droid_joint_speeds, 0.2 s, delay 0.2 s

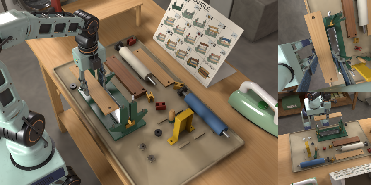R joints -33 -10 -17 129 -4 61 -72, 316 72 221, 0 0 -100, 100 0 0, 55. Torso joints 367. Base. Camera -9 -695 1112, 37 55 -75, 83 -56 0

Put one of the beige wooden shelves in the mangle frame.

[0.03, 0.32, -0.04, 0.14, 0.11, -0.45, -0.14, 0.67, 0.000, 0.000, 0.000, 0.00]
